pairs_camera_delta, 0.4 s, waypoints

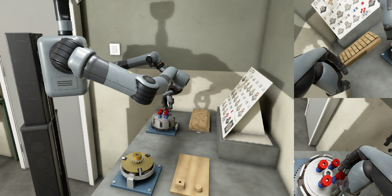R 123 63 1139, 3 96 29, -46 -25 85, 20, tips 16 29 124, 25 65 125, 6 65 125, -13 41 64. L 143 -79 1320, 1 95 31, -96 -8 29, 13, tips 17 -32 124, 25 -62 124, 6 -61 124, -13 -40 66. Base. Camera 524, -1 -95 -30

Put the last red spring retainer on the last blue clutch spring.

R: position x=-1 y=+3 z=+2 rotation rx=+0.1 ry=+1.2 rz=+1.1 grip=-19 thumb thumb_x=+1 thumb_y=+11 thumb_z=-4 index index_x=+0 index_y=-8 index_z=-3 middle middle_x=+0 middle_y=-6 middle_z=-2 ring ring_x=+0 ring_y=+0 ring_z=+0 | L: position x=+0 y=+0 z=+1 rotation rx=-0.1 ry=+0.0 rz=+0.0 grip=+1 thumb thumb_x=+0 thumb_y=+0 thumb_z=+0 index index_x=+0 index_y=+0 index_z=+0 middle middle_x=+0 middle_y=+0 middle_z=+0 ring ring_x=+0 ring_y=+0 ring_z=+0 | base forward=+0 left=+0 turn_left=+0.0
